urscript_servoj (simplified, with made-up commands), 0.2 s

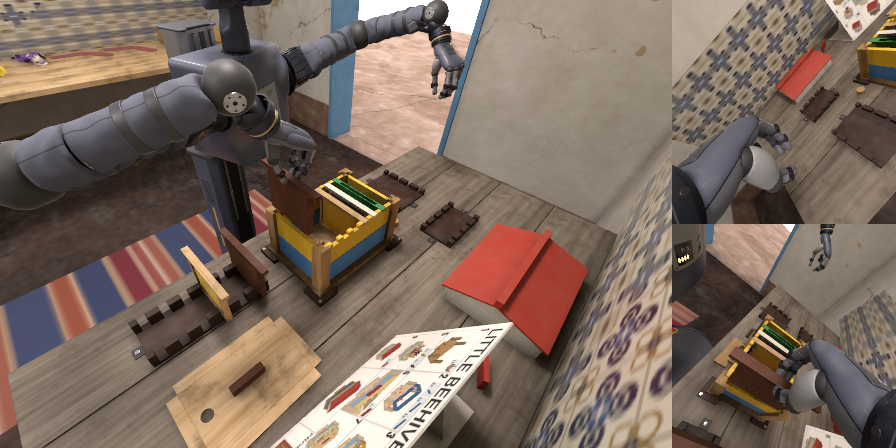R joints -44 100 71 124 127 -75 -24, 359 -246 287, -1 -1 -100, 32 95 -1, 12, tips 15 33 124, 24 60 125, 6 60 125, -10 43 56, -22 41 51. L joints 126 74 -105 94 110 -72 -14, 521 380 298, 0 0 -100, -82 57 0, 21, tips 15 -29 124, 23 -65 125, 7 -65 125, -10 -40 66, -21 -39 59. Torso joints 632. Base. Camera 667 -678 635, -31 67 -67, 89 45 4
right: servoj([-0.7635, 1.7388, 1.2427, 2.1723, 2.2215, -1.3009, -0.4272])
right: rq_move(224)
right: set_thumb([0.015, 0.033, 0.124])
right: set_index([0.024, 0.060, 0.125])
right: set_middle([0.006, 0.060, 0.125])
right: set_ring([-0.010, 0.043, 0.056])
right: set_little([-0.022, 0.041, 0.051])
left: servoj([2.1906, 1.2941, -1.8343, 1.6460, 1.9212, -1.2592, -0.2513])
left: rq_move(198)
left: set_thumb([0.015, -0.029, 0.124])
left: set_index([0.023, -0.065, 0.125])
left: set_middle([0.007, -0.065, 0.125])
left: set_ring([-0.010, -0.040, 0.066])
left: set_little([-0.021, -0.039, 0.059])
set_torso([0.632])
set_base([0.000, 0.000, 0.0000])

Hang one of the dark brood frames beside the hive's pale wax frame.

right: servoj([-0.8069, 1.8952, 1.2310, 2.1582, 2.1987, -1.1553, -0.3547])
right: rq_move(255)
right: set_thumb([0.017, 0.044, 0.120])
right: set_index([0.023, 0.055, 0.123])
right: set_middle([0.006, 0.055, 0.122])
right: set_ring([-0.010, 0.042, 0.056])
right: set_little([-0.021, 0.041, 0.051])
left: servoj([2.1895, 1.2946, -1.8347, 1.6456, 1.9223, -1.2582, -0.2523])
set_base([0.000, 0.000, 0.0001])
